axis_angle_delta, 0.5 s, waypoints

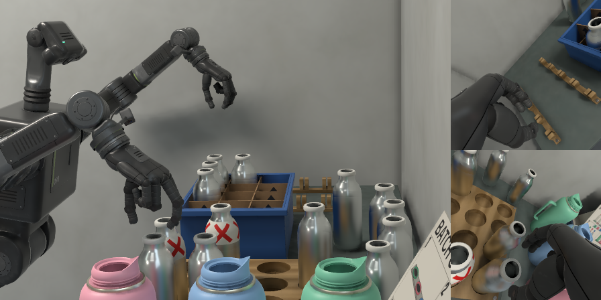R 462 -504 994, 0 0 -100, 97 -26 0, 64, tips 15 7 124, 23 86 126, 6 87 126, -10 40 66, -22 39 59. L 449 440 1054, 0 0 -100, -96 26 0, 26, tips 15 -27 124, 21 -68 126, 4 -67 125, -9 -33 67, -20 -33 62. Base. Camera 778 -1748 1384, -14 97 -21, 99 13 -5

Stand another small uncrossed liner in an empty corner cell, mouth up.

right position: 0.0 0.2 -2.2; gripper: 5.5; thumb: 0.0 0.5 0.0; index: 0.0 -0.3 0.0; middle: 0.0 -0.5 0.0; ring: 0.0 0.0 0.0; little: 0.0 0.0 0.0
left position: 0.0 0.0 0.0; gripper: 2.5; thumb: 0.1 -0.1 -0.1; index: 0.0 0.0 0.0; middle: 0.0 0.1 -0.1; ring: -0.1 0.0 0.1; little: 0.0 0.0 0.0
base: 0.0 0.0 0.0
